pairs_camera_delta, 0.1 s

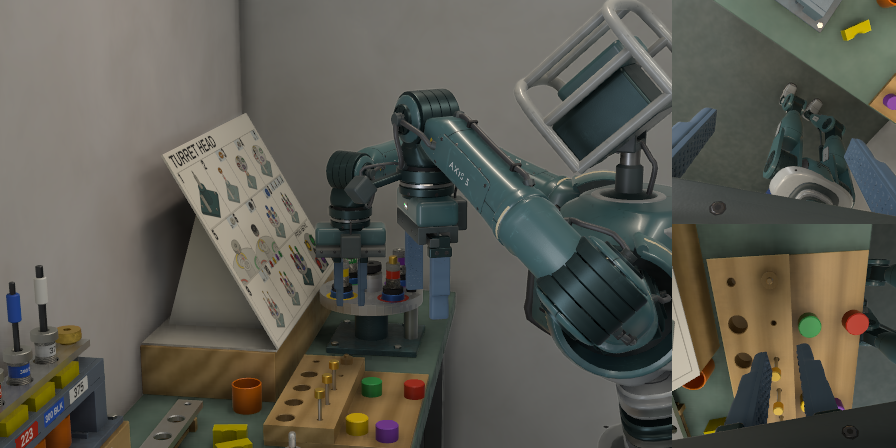R 24 119 1769, 1 97 23, 100 0 0, 23. L 106 81 1287, 1 97 23, -16 -22 96, 110. Base. Camera 1670, -1 -97 -23

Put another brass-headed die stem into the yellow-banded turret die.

R: position x=-17 y=+25 z=-39 rotation rx=-0.2 ry=-0.1 rz=+0.2 | L: position x=+0 y=+0 z=+0 | base forward=+0 left=+0 turn_left=+0.0
